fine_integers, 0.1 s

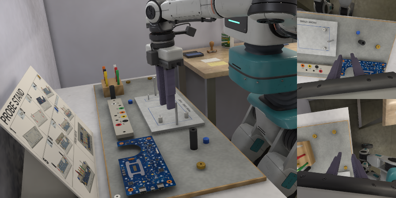R 352 -348 164, 0 0 -100, -98 18 0, 36. L 432 220 138, -1 -1 -100, -34 94 0, 30. Base. Camera 550 1031 461, -7 -93 -35, -99 11 -9
35188,-34805,16414,-20107,24134,64,3624,43165,21958,13802,5400,-30873,97,3002,0,0,0

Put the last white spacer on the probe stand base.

35194,-34817,16428,-20108,24140,57,3624,46386,27142,13793,6490,-30744,4,3002,-6,-3,-4
